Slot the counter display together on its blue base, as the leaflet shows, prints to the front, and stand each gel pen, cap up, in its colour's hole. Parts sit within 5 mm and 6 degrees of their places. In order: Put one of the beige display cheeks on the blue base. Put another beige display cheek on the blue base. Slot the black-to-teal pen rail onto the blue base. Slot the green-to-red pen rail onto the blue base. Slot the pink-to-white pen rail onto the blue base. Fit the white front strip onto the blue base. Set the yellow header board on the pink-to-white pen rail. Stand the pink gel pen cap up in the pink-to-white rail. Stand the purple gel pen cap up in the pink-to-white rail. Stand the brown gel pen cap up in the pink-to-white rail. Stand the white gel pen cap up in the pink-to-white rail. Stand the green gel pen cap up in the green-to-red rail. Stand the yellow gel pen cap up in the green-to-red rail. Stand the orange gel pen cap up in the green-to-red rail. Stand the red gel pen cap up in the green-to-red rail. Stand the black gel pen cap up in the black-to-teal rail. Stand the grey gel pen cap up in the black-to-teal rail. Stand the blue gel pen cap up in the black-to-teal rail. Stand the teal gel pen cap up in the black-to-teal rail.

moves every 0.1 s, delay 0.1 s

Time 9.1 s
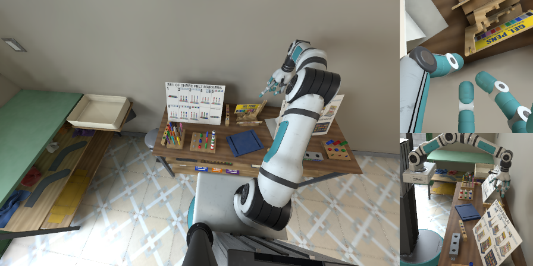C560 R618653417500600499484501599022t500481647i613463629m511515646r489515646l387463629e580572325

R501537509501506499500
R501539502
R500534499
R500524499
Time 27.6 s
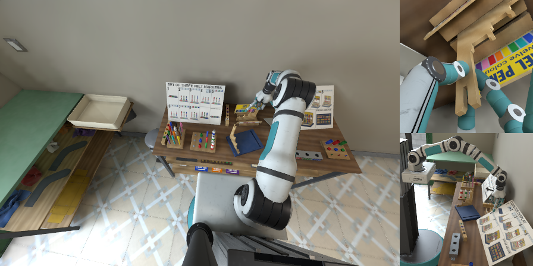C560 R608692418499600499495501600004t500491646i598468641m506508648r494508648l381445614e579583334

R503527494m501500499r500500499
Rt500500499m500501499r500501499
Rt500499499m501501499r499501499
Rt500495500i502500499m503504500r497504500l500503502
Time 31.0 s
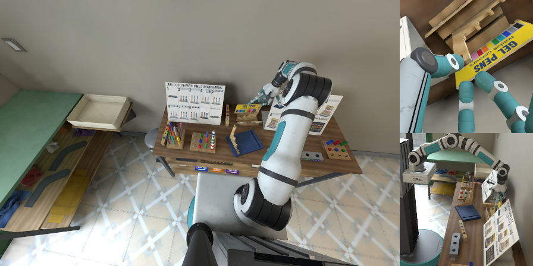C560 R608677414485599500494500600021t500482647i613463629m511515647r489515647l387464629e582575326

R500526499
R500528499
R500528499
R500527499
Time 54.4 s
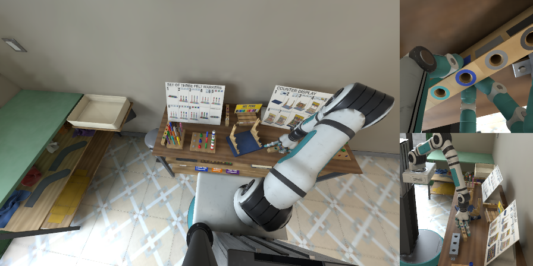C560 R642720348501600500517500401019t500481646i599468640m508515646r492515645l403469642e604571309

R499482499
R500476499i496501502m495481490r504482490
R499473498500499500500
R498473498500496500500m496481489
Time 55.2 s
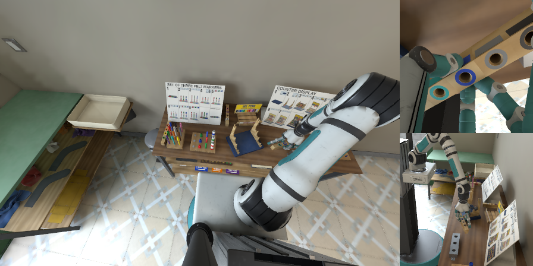C560 R640702347501600500528500404019t500481646i592470644m508514646r492514645l403469642e597558302

R479488488500466500500
R476493486500460500500m498481490r502482491
R474496486500457501500
R474498488500457501500
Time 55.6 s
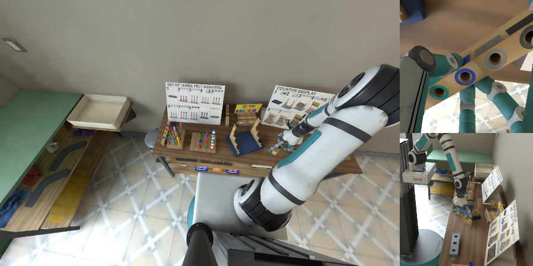C560 R632696342501600501571500429019t500480646i589471645m508514645r492514645l403469642e591551298

R475498492500456500500t500524485m499481491r501482492
R475498494500456500500
R475498496500456500500
R475497499500456500500
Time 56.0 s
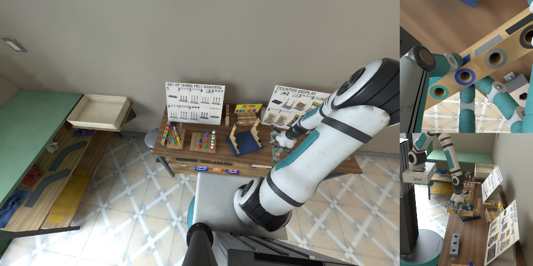C560 R621696338500600501599500489019t500480647i589471645m509514646r492514645l403469642e586547296

R475497503500456500500t500525484m500481490r499482491
R476497505500456500500
R476498507500456500500
R477498510500456500500
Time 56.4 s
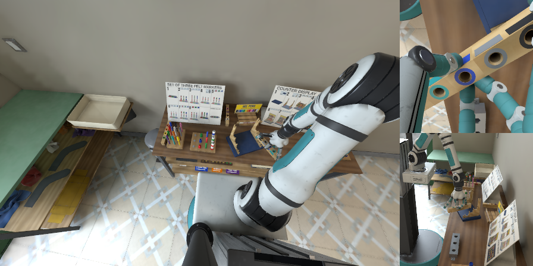C560 R610695339500600501585499553019t500480647i589471645m509514645r491514645l403469642e580545296

R477498514500456500500m501481491r498482492
R477497516500456501500
R477497518500456501500
R478498519500456500500
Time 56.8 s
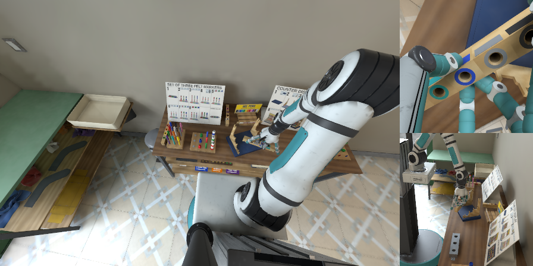C560 R600695345500600500533500595019t500480647i589471645m509514645r491514645l403469642e575545299

R480503517500461500500
R485510513500470500500m502481492r497482493
R491514508501481500500
R496515503
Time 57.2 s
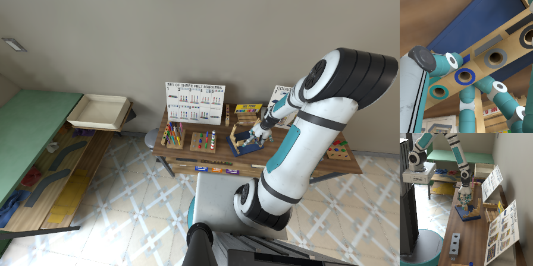C560 R592696352500600500480500598019t500480647i589471645m509514645r491514645l403469642e572547304

R499511500
R501504499500500501500t500525483m503481491r496482492
hold
hold
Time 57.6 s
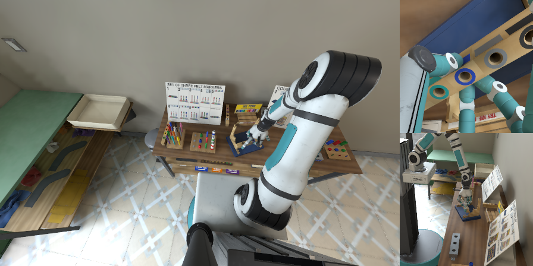C560 R590702354500600500469500595019t500480647i589471645m509514646r491514646l403469642e572550307

hold
R500499499m504481492r495483493
hold
R501499499
hold
Rt500526483m505481492r494483493
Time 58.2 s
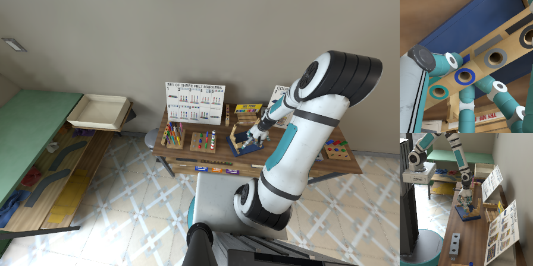C560 R590701354499600500469500595019t500480646i589471645m509513646r491514645l403469642e573550307

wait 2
R500500499
R500501499
R500502499499500500500
R501503500498500500500
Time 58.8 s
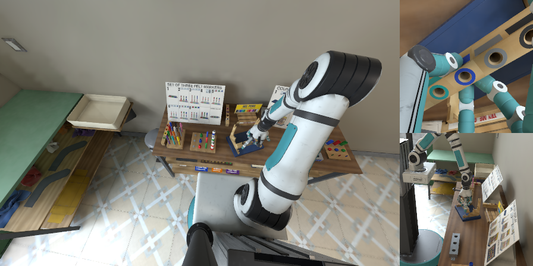C560 R590702354499600500469500595020t500480646i589471645m510513646r490514645l402469642e573550308

R501504500498501500500
R500504500498501500500m506481493r494482494
R500504500498500500500
R500505499
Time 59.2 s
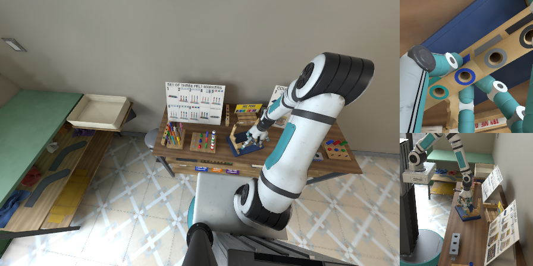C560 R590704354500600497470503595020t500480646i589471645m510514646r489514646l402469642e573552310

R500505499
R500504499
R501504499
R501504499
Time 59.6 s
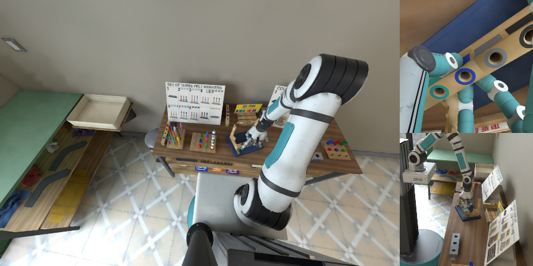C560 R590707354500600496469504595021t500480646i589471645m511514646r489514646l402469642e574554312

R500504499
R500504499
R500504499
R500504499
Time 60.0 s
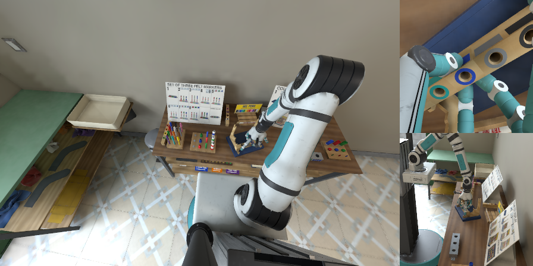C560 R590709354500600496469504595021t500480646i589471645m511514646r489514646l402469642e574555313

R500504499
R501504499
R501504500
R500503499
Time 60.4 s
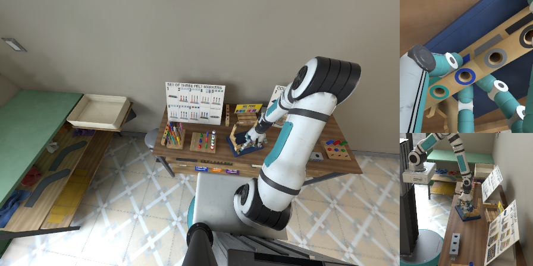C560 R591711354500600496469504595021t500480646i589471645m511514646r489514646l402469642e575557314

R500502499
R500502499
Rr497482492
R500499499
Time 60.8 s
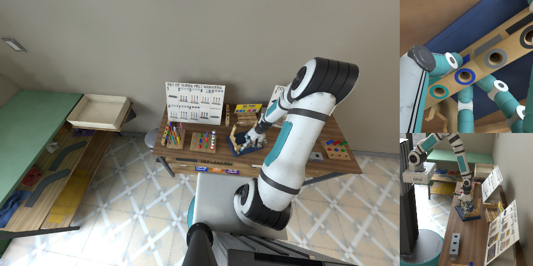C560 R591712354500600496469504595021t500480646i589471645m511513646r489513646l402469642e575558315

hold
hold
hold
hold
hold
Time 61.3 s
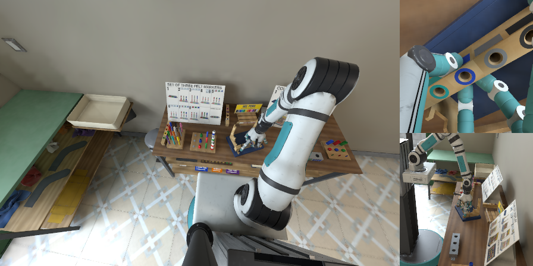C560 R590712354500600496469504595021t500480646i589471645m511513646r489514646l402469642e575558315

Rm502483492r499484493
Rt500513493m499493497r499492497l499500499
Rt500499500m500499500r500499500l499500500
Rm501500500r499500500
Rm502500500r499500500
Rt500500499m502501500r499501500
Ri502499499m502502500r498502500
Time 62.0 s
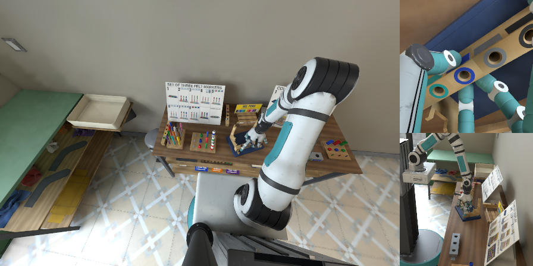C560 R590712354500600496469504595024t500477647i589471645m511515647r488515647l402469642e575558315

Rt500496500i504499498m505505500r495505500l498499499
Rt500494500i512496493m505506500r495506500l492497494
Rt500495500i513496492m503505500r497505500l491497493
Rt500499500i513496492
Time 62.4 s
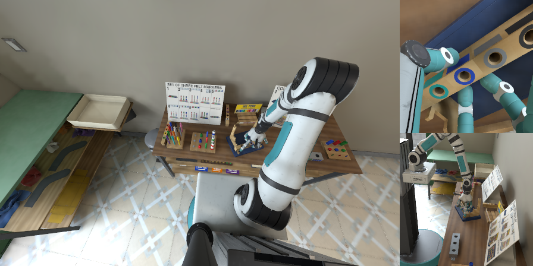C560 R590712354500600496469504595033t500474647i594470643m515519646r485519647l400468640e575558315

Rt500502500i511496492l492497493
Ri509497493r501500500l494498494
Ri507498494l495498495
hold
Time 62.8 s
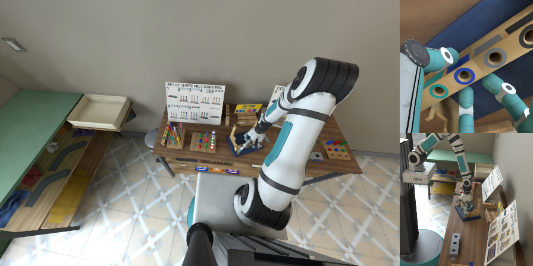C560 R590712354500600496469504595037t500473647i608465633m516521647r484521647l390464632e575558315

Ri502499498
R500496499
R500490499
R500480499
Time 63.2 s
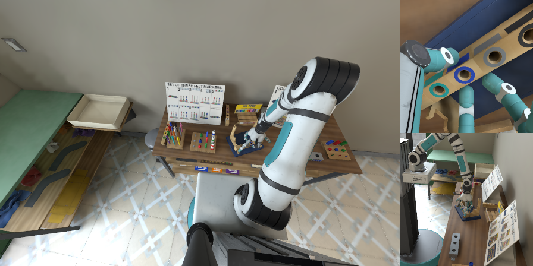C560 R590711354500600496469504595037t500474647i612463629m516521647r485521647l388463629e575557315

R500471499
R500472499
R500479499
R501488500
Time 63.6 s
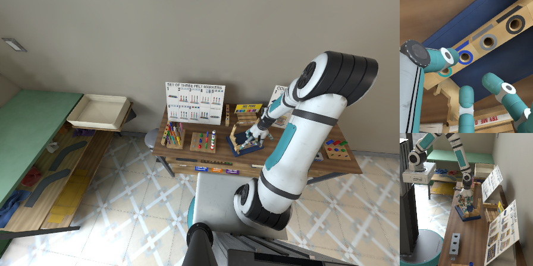C560 R590700354500600496469503595037t500474647i612463629m516521647r485521647l388463629e572551309

hold
hold
R500499499
hold
R500497499
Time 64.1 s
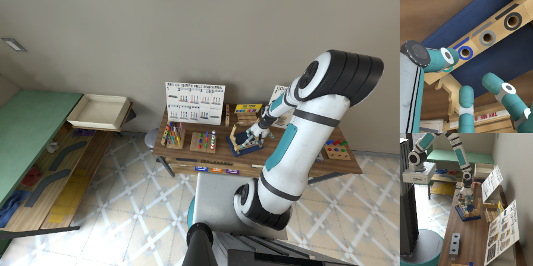C560 R590698354500600496469504595037t500474647i612463629m516521647r485521647l388463629e572549307

R500493499e500494500
R500488499e500488501
R500483499e500483501
R500478499e499480499
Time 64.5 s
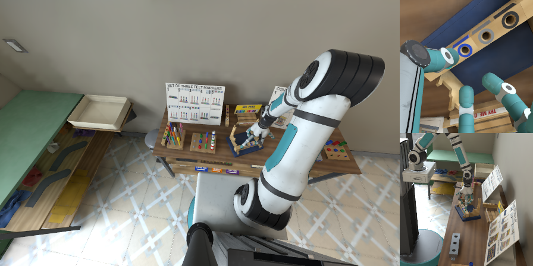C560 R590698354500600496469504595037t500474647i612463629m516521647r485521647l388463629e572549306

R501474499e499477497
R501475499e499478498
R500478499e500480500
R500480499e500480501
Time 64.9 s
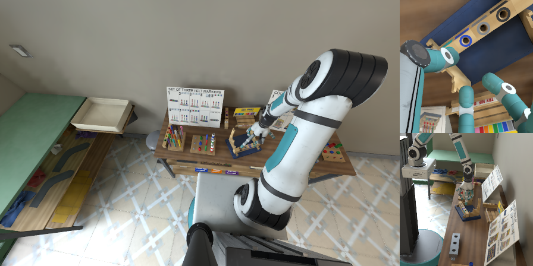C560 R591697354500600496469504595037t500474647i612463629m516521647r485521647l388463629e571547305

R500479499e500480501
R500480499e500480501
R500480499e500480501
R501479499e500480501
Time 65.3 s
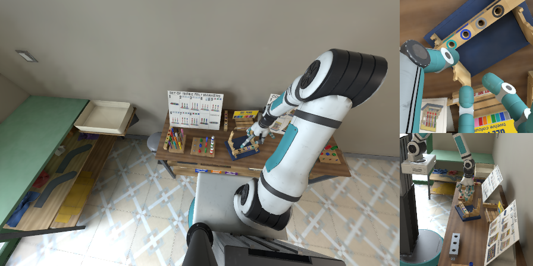C560 R590697354500600496469504595037t500474647i612463629m516521647r485521647l388463629e571547305

R501479499e500480500
R500479499e500480500
R500480499e500480501
R500479499e500480501
